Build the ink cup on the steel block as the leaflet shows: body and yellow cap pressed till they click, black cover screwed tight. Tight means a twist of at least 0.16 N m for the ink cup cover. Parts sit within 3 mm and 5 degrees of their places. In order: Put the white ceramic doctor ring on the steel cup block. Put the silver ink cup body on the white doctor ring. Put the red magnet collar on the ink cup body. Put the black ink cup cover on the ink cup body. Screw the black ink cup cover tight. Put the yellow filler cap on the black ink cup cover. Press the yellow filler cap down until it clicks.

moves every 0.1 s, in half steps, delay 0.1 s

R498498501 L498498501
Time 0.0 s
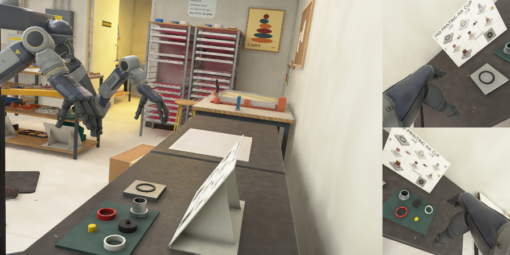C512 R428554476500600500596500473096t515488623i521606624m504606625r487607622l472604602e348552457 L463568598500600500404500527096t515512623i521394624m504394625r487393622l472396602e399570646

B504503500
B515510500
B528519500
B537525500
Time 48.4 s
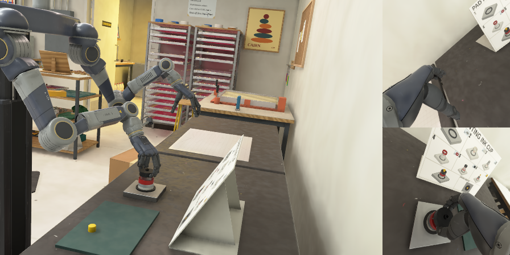C512 R468612563500600501573500432048t517514624i524577625m505576625r490543556l478542551e401571518 L498568654500600500404500527096t515512623i521394624m504394625r487393622l472396602e415566668

R493502499500604500500e545458583
R493500499500594500500
R493500499500580500500
R493498499498556501500
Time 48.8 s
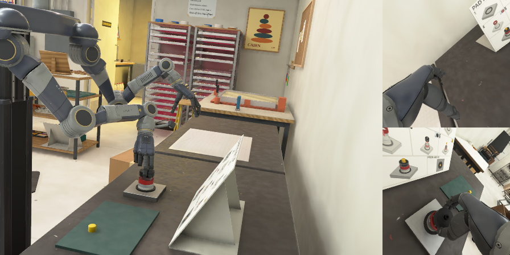C512 R468612563500600500506500400048t516514624i524577625m505576625r490543556l478542551e410563535 L498568654500600500404500527096t515512623i521394624m504394625r487393622l472396602e415566668

R493498499498526501500
R496500500
hold
hold
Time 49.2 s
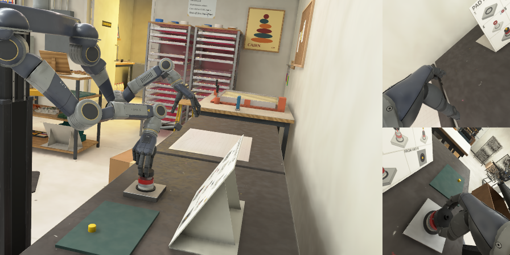C512 R467612563500600499481500402048t515514624i524577625m505577625r490543556l478542551e412559541 L498568654500600500404500527096t515512623i521394624m504394625r487393622l472396602e415566668

Rt500517498i499491499m500492499
R497500497500496500500t500502500i500499500m500499500
R497500497500492500500t500499500i500501500m500501500
R496500500500484500500t500498500i500503500m500502500
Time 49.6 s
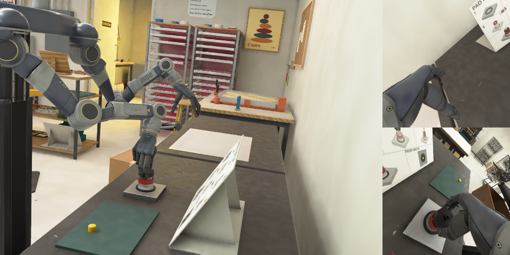C512 R467612563500600500482500402050t516512625i524577626m505577626r490543556l478542551e412559541 L498568654500600500404500527096t515512623i521394624m504394625r487393622l472396602e415566668

R498500501500462500500t499497500i500504500m500504500
R500498500500438500500t499494500i500507500m500507500r500499502l500499501
R500498500502418499500t499496500r500498504l500498504
R500498500502404499500t500498500m501504500r500499503l501497504e468536422
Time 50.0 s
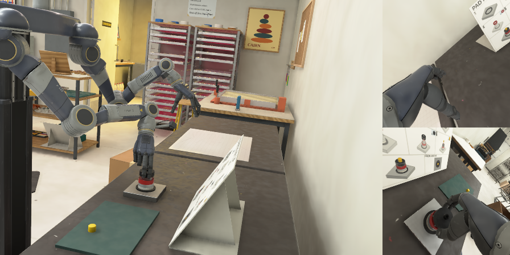C512 R468612563500600500518500402060t515508625i524583626m505583626r490542557l478541551e410563536 L498568654500600500404500527096t515512623i521394624m504394625r487393622l472396602e415566668

R498500501500400500500t500501500r500499506l501499505
R497500499500400500500
R497500499500400500500r500499505l500500503e452526418
R497498499500398500500
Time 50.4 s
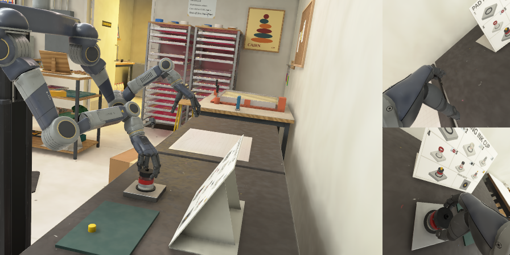C512 R468612563499600500580500440063t515508625i524585626m506585626r490541563l479540557e401571519 L498568654500600500404500527096t515512623i521394624m504394625r487393622l472396602e415566668

R497498499500398500500r500500502l500500502e453510426
R497498499502400499500
R497500499502400499500r500500501e479486433
R499500498502400499500
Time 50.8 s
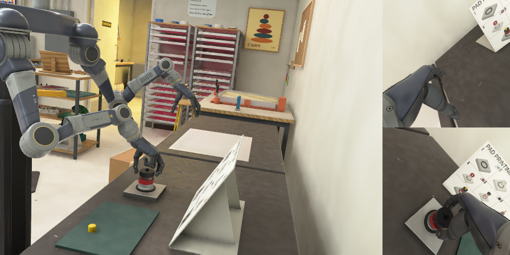C512 R467612564499600500599501513063t515508625i524585626m506585626r490541566l478539559e391574503 L498568654500600500404500527096t515512623i521394624m504394625r487393622l472396602e415566668

R500498496502404499500
R500498496501406502500
R500498496501410502500
R501498497501412502500
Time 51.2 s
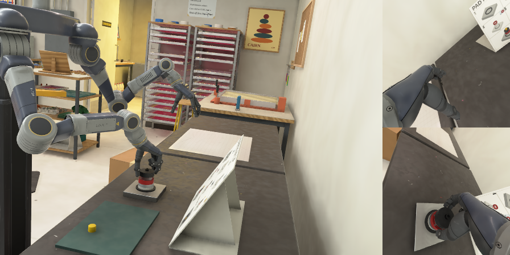C512 R467612563500600499565501576063t515508625i524585626m506585626r490540566l478539559e394565490 L498568654500600500404500527096t515512623i521394624m504394625r487393622l472396602e415566668

R499498498503410501500
R499496498503404501500
R500496500502400499500
R501496502502398499500
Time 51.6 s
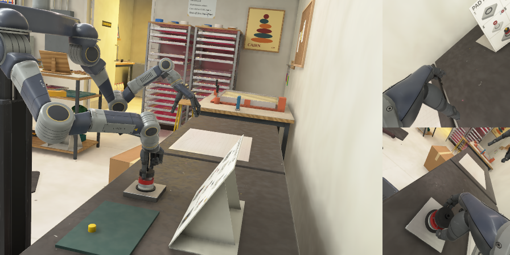C512 R467612563500600499501501600063t515508625i524585626m506585626r490540566l478539559e406556492 L498568654500600500404500527096t515512623i521394624m504394625r487393622l472396602e415566668

R500496500501408502500
R498496501500424500500e556454574
R498496501502450499500
R497496499500478500500
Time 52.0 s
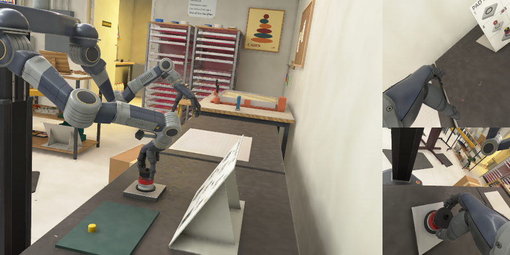C512 R468612563500600500442500581063t515508625i524585626m506585626r490540566l478539559e420547507 L498568654500600500404500527096t515512623i521394624m504394625r487393622l472396602e415566668

R497498497
hold
hold
hold
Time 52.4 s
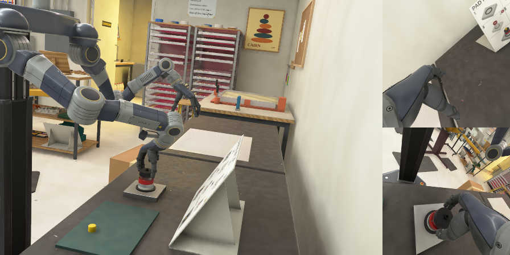C512 R468611563500600500438500578063t515508625i524585626m506585626r490540566l478539559e422545510 L498568654500600500404500527096t515512623i521394624m504394625r487393622l472396602e415566668

hold
R497500499
R497500499
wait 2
Rt500505500i500496500m500495500
hold
Ri500496500m500495500
Rt500504500i500495500m500495500
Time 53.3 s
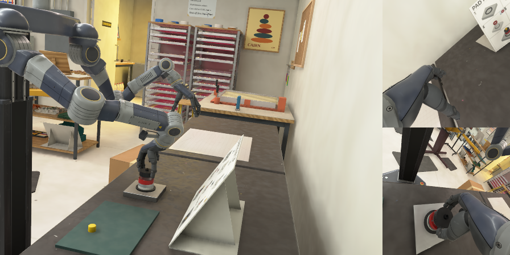C512 R468612563500600500438500578056t515511625i524583626m506582626r490540566l478539559e422545510 L498568654500600500404500527096t515512623i521394624m504394625r487393622l472396602e415566668

Rt500504500i500495500m500494500
Rt500499500i500495500m500498500
Rt500501500i499499500
Rt501512498i499495499m500494498r500500499l501500499
Rt502524496i499490498m500489497r500500497l501500497
Rt502530494i499486498m499486496
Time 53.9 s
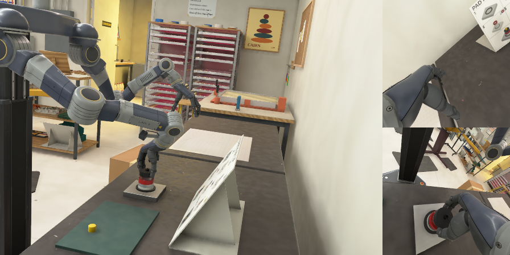C512 R468612563500600500438500578051t515512625i524578626m506578626r490540566l478539559e422545510 L498568654500600500404500527096t515512623i521394624m504394625r487393622l472396602e415566668

R497500499500516500500i499486498r500500497
R497500499500546500500t502530493i498484497m499484495r500500497l501500498
R497502497499574498500m500484496l501501498
R497506497499592498500r500500497l500501498e435544421
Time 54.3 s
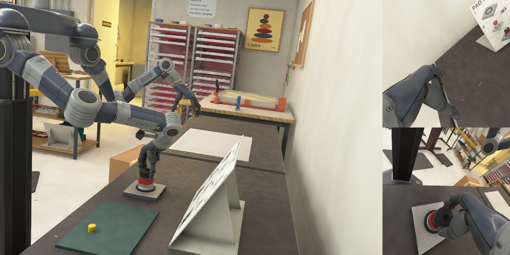C512 R468612563499600500451500587048t515515624i524578625m506577625r490540562l479539556e419548505 L498568654500600500404500527096t515512623i521394624m504394625r487393622l472396602e415566668

R497506497500598500500r500500497l500500498
R497508497500596500500
R497508499500594500500r500501497l500501498
R497508499500590500500e452528477
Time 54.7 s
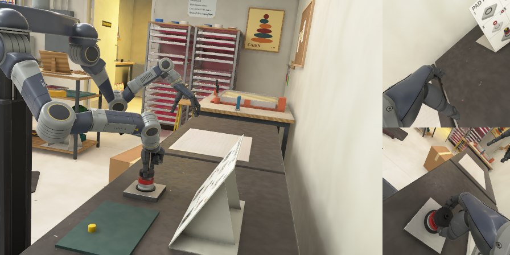C512 R468612563500600500519500598048t515515624i524577625m506577625r490540559l479540553e405557491 L497568654500600500404500527096t515512623i521394624m504394625r487393622l472396602e415566668

R496508500500586500500e458530493
R496508500498586501500r500501499l500501499e461542516
R496508500498588501500
R497506499497594499500
